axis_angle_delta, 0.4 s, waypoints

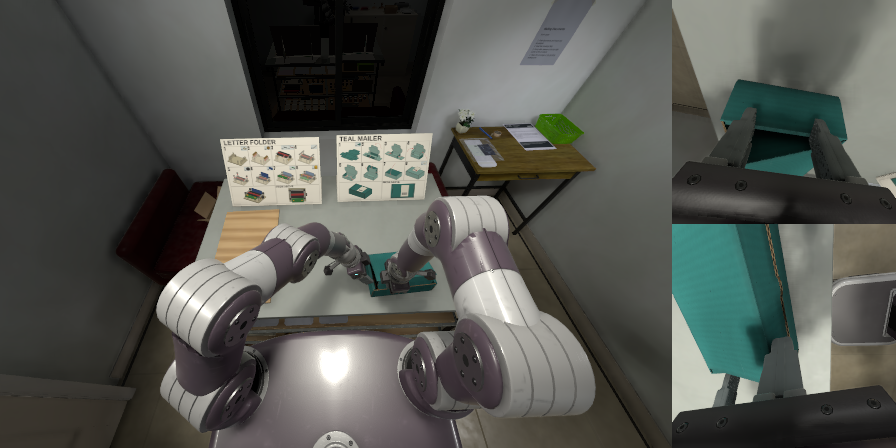R 336 -194 110, 17 -2 -99, -98 -7 -16, 0. L 398 -126 72, 4 -48 -88, 100 7 0, 60. Base. Camera 14 -2 865, 61 -2 -79, -4 -100 0

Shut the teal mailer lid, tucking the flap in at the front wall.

right position: 0.2 -0.1 1.8; rotation: -0.07 -0.78 -0.62 0.2
left position: -0.2 0.0 -0.5; rotation: 0.62 0.76 -0.21 0.8; gripper: 6.0
base: 0.0 0.0 0.0
